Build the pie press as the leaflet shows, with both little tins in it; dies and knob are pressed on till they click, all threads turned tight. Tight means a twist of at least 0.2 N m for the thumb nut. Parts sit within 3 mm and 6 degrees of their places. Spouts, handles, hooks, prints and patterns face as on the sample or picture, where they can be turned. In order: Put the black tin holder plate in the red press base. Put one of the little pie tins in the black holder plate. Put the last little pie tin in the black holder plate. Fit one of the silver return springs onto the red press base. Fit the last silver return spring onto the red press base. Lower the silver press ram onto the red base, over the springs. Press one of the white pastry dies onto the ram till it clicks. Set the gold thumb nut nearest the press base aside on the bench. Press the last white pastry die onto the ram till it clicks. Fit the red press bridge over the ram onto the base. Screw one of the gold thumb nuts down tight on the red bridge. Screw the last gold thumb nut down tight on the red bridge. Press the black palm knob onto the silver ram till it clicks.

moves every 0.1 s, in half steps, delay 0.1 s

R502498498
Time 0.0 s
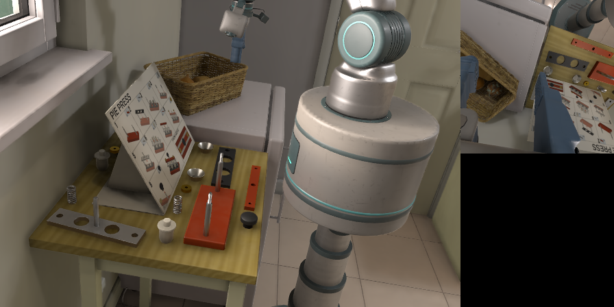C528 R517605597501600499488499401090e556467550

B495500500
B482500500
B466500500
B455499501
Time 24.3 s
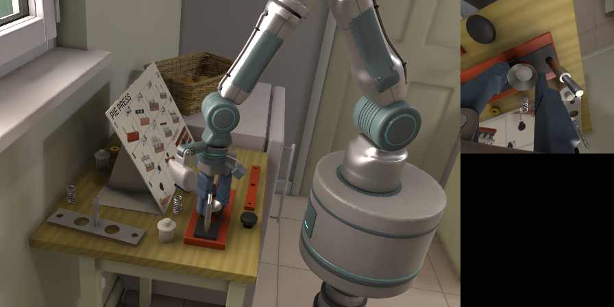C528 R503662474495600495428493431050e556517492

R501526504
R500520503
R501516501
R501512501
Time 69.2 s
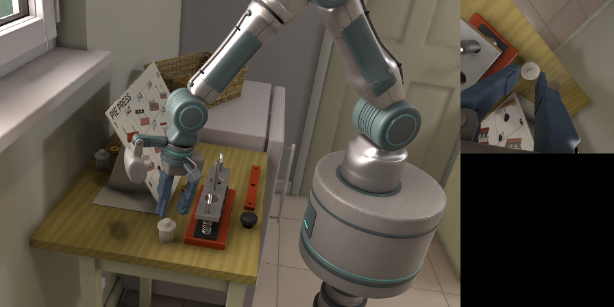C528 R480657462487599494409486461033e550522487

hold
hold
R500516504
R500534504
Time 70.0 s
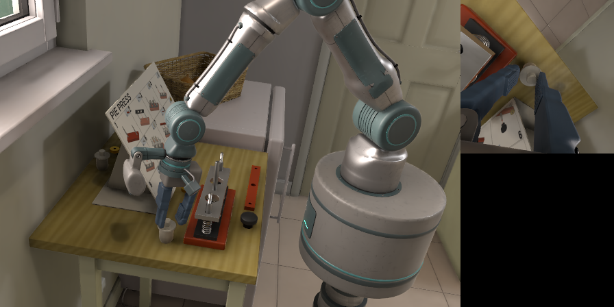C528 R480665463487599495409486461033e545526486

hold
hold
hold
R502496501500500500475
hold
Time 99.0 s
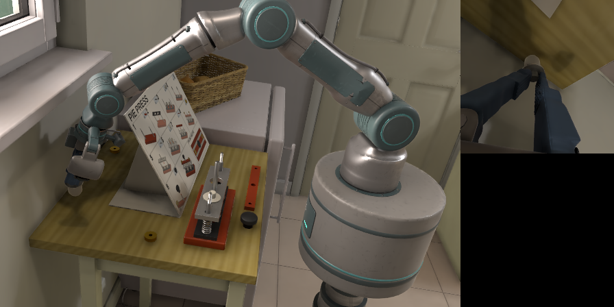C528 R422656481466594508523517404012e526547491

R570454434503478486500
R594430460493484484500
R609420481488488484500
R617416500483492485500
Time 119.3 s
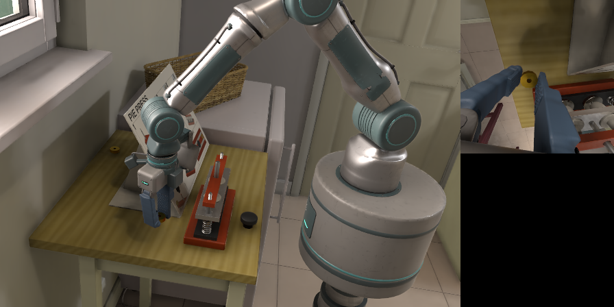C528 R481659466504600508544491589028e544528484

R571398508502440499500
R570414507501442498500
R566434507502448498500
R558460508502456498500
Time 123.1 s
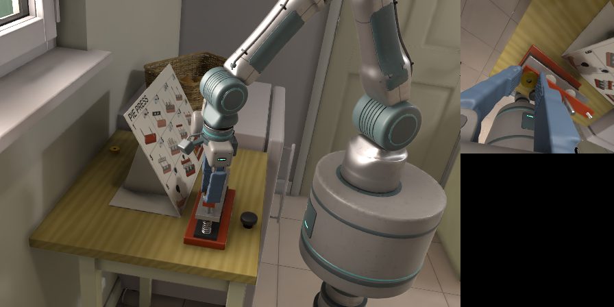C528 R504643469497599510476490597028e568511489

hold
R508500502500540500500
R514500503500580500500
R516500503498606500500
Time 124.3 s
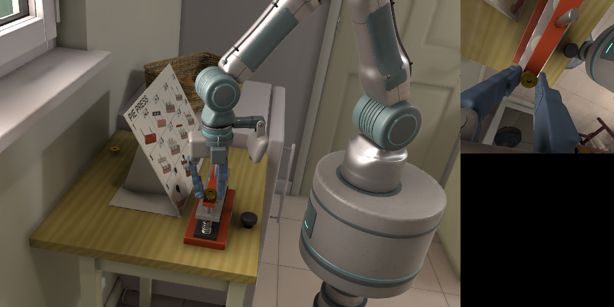C528 R509644465510599501599490500028e566512490

R496500484496622502500
R493500485497622503500
R490500487498622501500
R486500491499622501500
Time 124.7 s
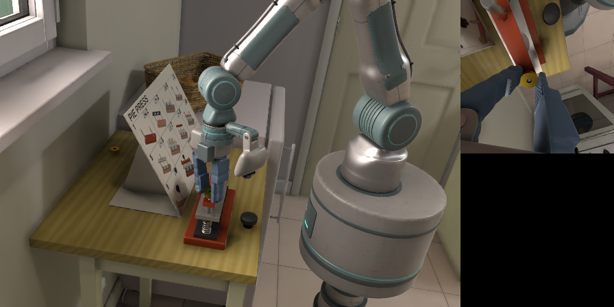C528 R508644462507600493565490425028e566511491

R485500494499620502500
R484500497497620501500
R484500501498622502500
R484500504498622502500
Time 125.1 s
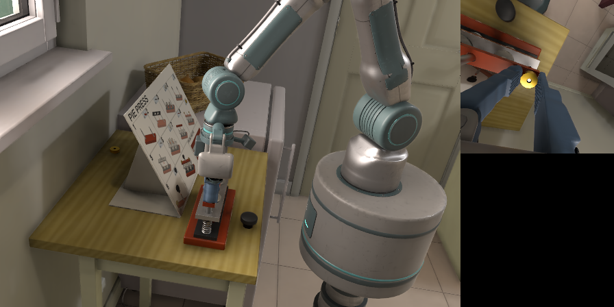C528 R505644461499600491487491401028e567511491

R485500508498620500500
R485500511498620501500
R488500514498622501500
R491500516497622503500
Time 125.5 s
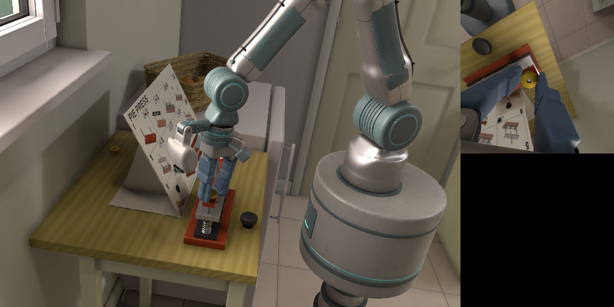C528 R503644462493600495418491444028e568511491

R495500518498622504500
R499500518499620502500
R503500518498618502500
R506500515498606502500
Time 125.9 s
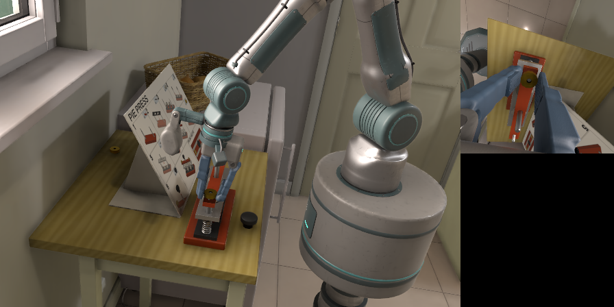C528 R502644466491600503403491524028e568511490

R507500513499586503500
R505500509501550502500
R504500505501520502500
hold
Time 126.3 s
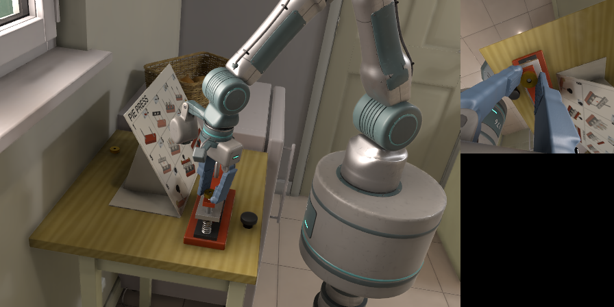C528 R503644467493600506427491568028e568511490

hold
R501500501501500501517
hold
hold
hold
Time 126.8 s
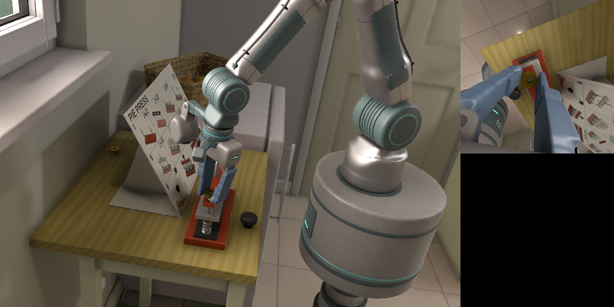C528 R502644467493600506428490568034e568511490

hold
R503498503
R503498503500496500500
R497496503500472500500
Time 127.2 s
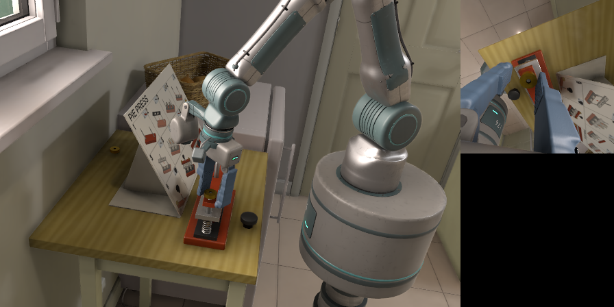C528 R502644467493599507427490568045e568511489

R490492501500444500500
R487492493500412500500
R489494486500390500500
R495496478500376500500
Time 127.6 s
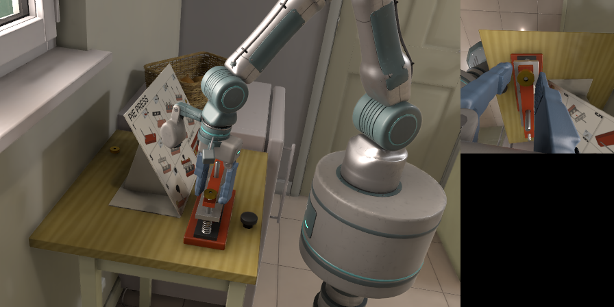C528 R500643466491600503405490529045e568511490

R502498477500374502500
R509498478500374502500
R515498481500374500500
R519496485500374500500
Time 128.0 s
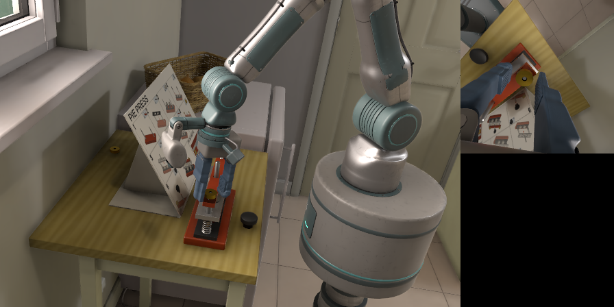C528 R501643462492600495417490445045e568511490

R522496487500374500500
R525498494500374500500
R527498497500374500500
R527498503500374500500
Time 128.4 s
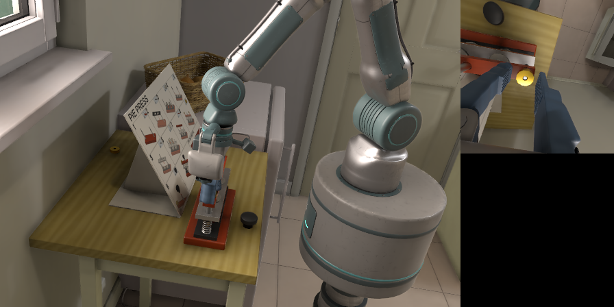C528 R505643459499600491490491401045e568511491

R526498508502374500500
R523498514502374500500
R521498517500374500500
R516498521500374500500
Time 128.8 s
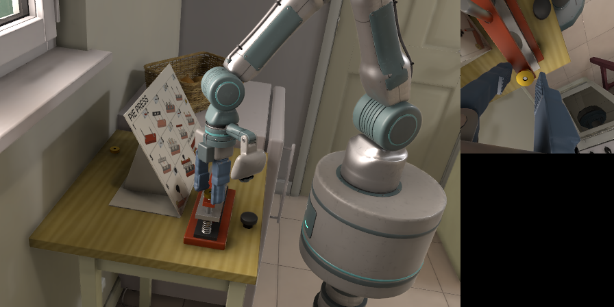C528 R509643461506600493571491430045e568511490

R513498526503374500500
R506498526503374501500
R502496526502374500500
R496496526502376500500
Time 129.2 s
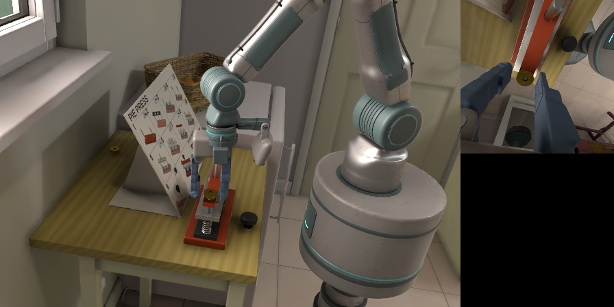C528 R511643465509600501599491510045e567511490

R490498524502376500500
R486498520502374501500
R482498517502376501500
R484496508501390502500
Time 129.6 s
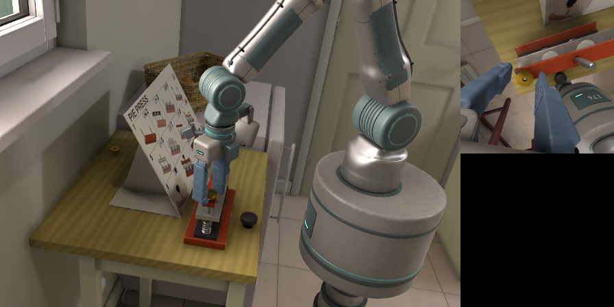C528 R509643470505600508555490583045e567511490

R485498501500410500500
R490498493500438500500
R495500491500464502473
R500498494500484502500
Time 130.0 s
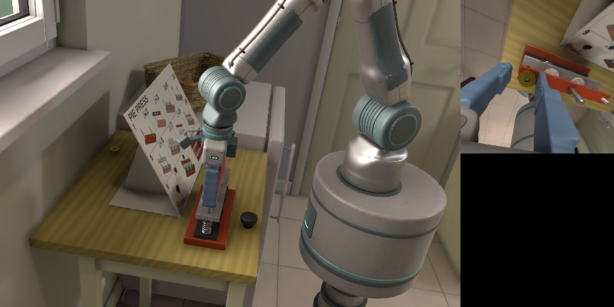C528 R505643469501600509501491600045e567511490

hold
R502496500500500500500
hold
hold
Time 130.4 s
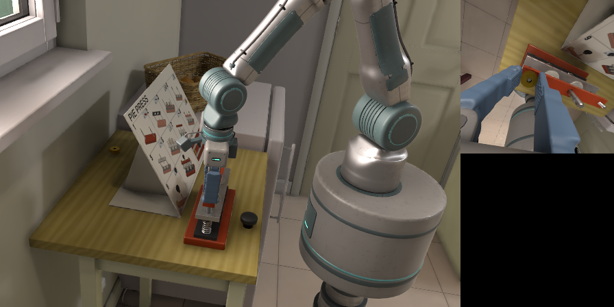C528 R505644469500599510497490599028e567511489

R502496500498506500500
R506496500498538500500
R512498498498576500500
R516498497498606500500
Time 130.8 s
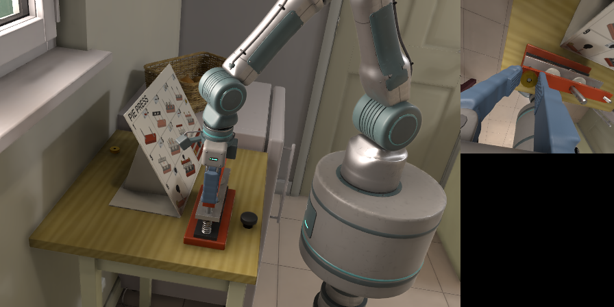C528 R506644469501599510513490599028e567511489

R515498495498620500500
R516498491498626501500
R512498489496626501500
R507498485496626502500
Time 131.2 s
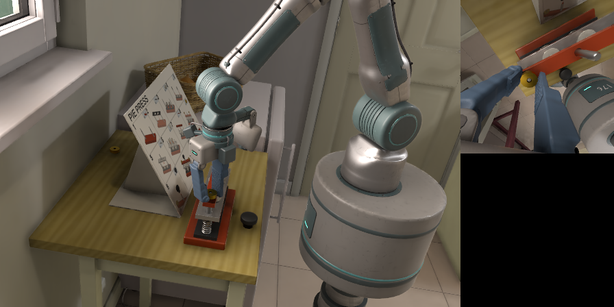C528 R509644467508599507582490556028e566512489

R504498484497626501500
R500498484498626501500
R497498484498626502500
R494496487498624502500
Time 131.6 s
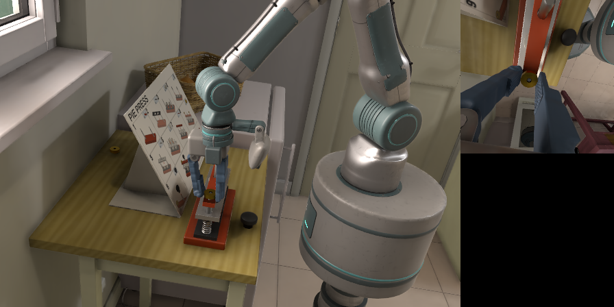C528 R509644464510599498595490471028e566512490

R491496489499624503500
R487496492497626502500
R484496494497626503500
R483496497499624502500
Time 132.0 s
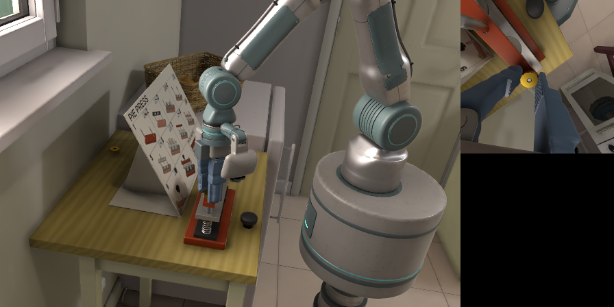C528 R507644461504600491538490408028e567511491

R483496501499624502500
R484496505500626502500
R485496508498626502500
R487496511498626501500
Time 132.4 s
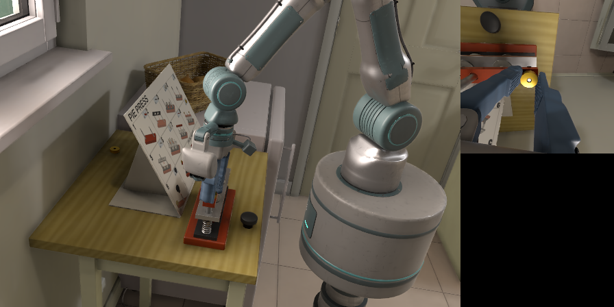C528 R504644461496600492453491412028e568511491

R490496514498624501500
R492496517499624501500
R496496519499624502500
R502496520499626502500
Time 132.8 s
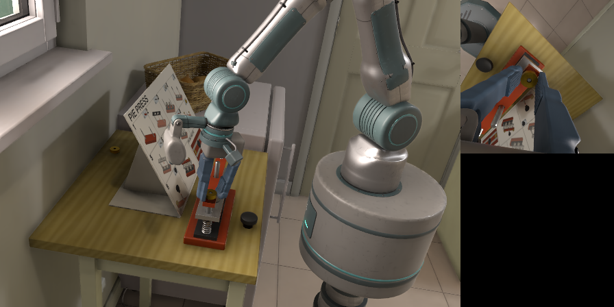C528 R502644464491600498402491480028e569510491

R504496518500624502500
R508496515498608502500
R508496512498586501500
R507496508500550500500
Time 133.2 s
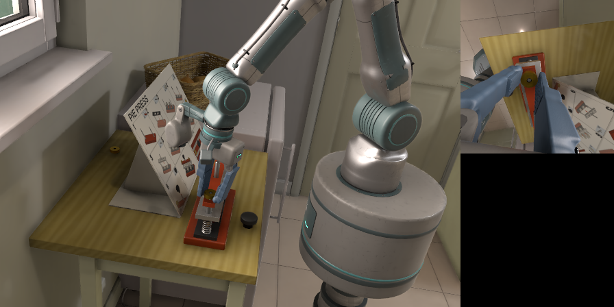C528 R502644467492600505418491557028e568511490

hold
R503496503500502500500
hold
R501496501500500500518
hold
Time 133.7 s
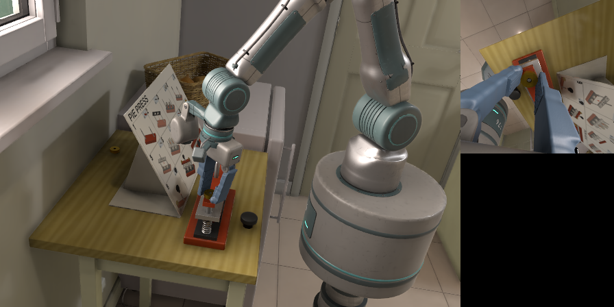C528 R503644467493600506427491568028e568511490

hold
R504498502
R503498500501496501500
R496498501501474501500
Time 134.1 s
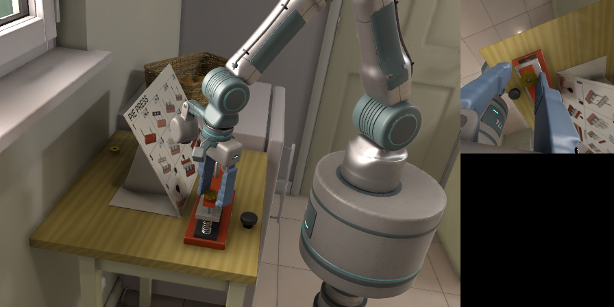C528 R503644467493600507427490568046e568511490

R489496499500444500500
R487496493500412500500
R489496486500388500500
R496498480500376500500
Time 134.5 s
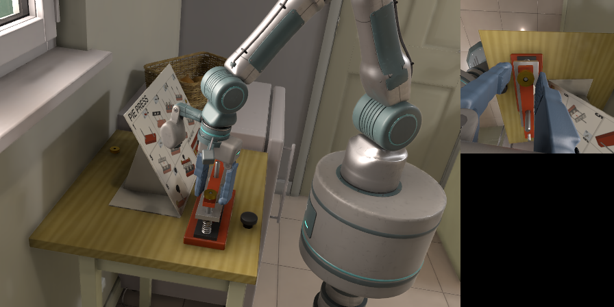C528 R500644466491600503405490529046e568511490

R502498479500374500500
R509498478500374502500
R513496481499374502500
R520496483500374500500
